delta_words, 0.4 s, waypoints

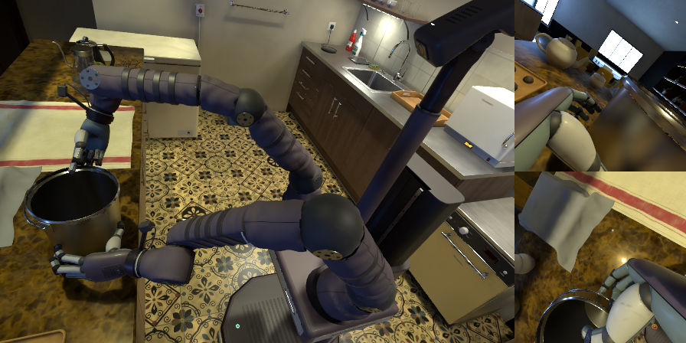R -383 532 528, 0 44 -90, -43 81 40, 30, tips 15 10 139, 15 74 140, 6 35 80, -9 32 70, -22 32 63. L -304 621 404, -64 31 70, 74 0 67, 114, tips 15 31 134, 21 -105 141, 4 -112 139, -13 -103 136, -28 -105 120. Camera 1690, 12 64 76, 98 -18 0

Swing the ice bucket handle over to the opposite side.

R left 9 up 2 away 29 cw 1 tipleft 2 open 9t500493500i500507500m500500500r500500500l500500500 L right 21 up 2 near 22 tipnear 2 cw 1 tipright 1t500516488i500478487m500483487r500473486l497475482
